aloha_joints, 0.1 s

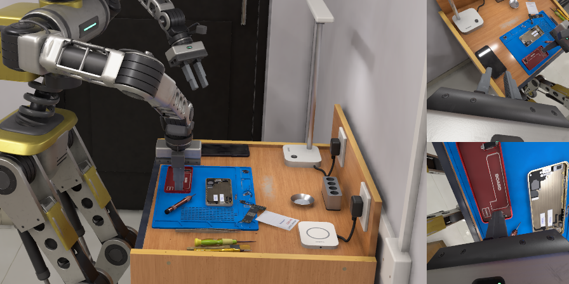R joints 88 16 -124 103 -99 50 -12, 350 -24 21, -2 12 -99, 98 22 0, 0. L joints 44 111 -67 143 -100 27 3, 319 294 191, 50 -36 -79, -57 -82 0, 28. Torso joints 392. Base. Camera 797 -1607 825, -20 90 -38, 97 23 3
[0.760, 1.938, -1.170, 2.489, -1.738, 0.473, 0.050, 0.25, 1.543, 0.275, -2.172, 1.803, -1.735, 0.870, -0.213, 0.00, 0.392, 0.000, 0.000, 0.000]

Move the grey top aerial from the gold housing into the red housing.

[0.760, 1.937, -1.169, 2.488, -1.737, 0.474, 0.050, 0.25, 1.537, 0.271, -2.174, 1.795, -1.737, 0.868, -0.214, 0.00, 0.392, 0.000, 0.000, 0.000]
